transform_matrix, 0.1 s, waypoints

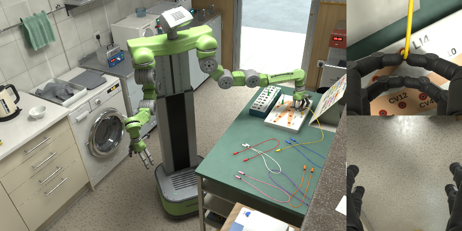R 397 -343 911, -2 3 -100, 87 48 0, 126, tips 18 -74 147, 18 74 147, -18 74 147, -18 -74 147. L 276 776 858, 22 6 -97, 22 -97 -1, 3, tips 19 9 127, 18 -10 128, -18 -6 129, -18 6 129. Base. Camera 1724 -427 2111, -80 18 -57, 28 96 -9
right matrix: -0.484 0.875 -0.018 0.397 0.874 0.484 0.034 -0.343 0.038 0.001 -0.999 0.911; gripper: 0.126; thumb: 0.018 -0.074 0.147; index: 0.018 0.074 0.147; middle: -0.018 0.074 0.147; ring: -0.018 -0.074 0.147
left matrix: 0.950 0.223 0.219 0.276 0.215 -0.975 0.060 0.776 0.227 -0.010 -0.974 0.858; gripper: 0.003; thumb: 0.019 0.009 0.127; index: 0.018 -0.010 0.128; middle: -0.018 -0.006 0.129; ring: -0.018 0.006 0.129
base: 0.000 0.000 0.000

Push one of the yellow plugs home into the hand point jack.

right matrix: -0.496 0.868 -0.020 0.398 0.868 0.496 0.031 -0.342 0.037 -0.002 -0.999 0.912
left matrix: 0.951 0.222 0.216 0.278 0.217 -0.975 0.047 0.775 0.221 0.002 -0.975 0.860; gripper: 0.013; thumb: 0.019 0.016 0.130; index: 0.018 -0.016 0.131; middle: -0.018 -0.016 0.131; ring: -0.018 0.016 0.131
base: 0.000 0.000 0.001
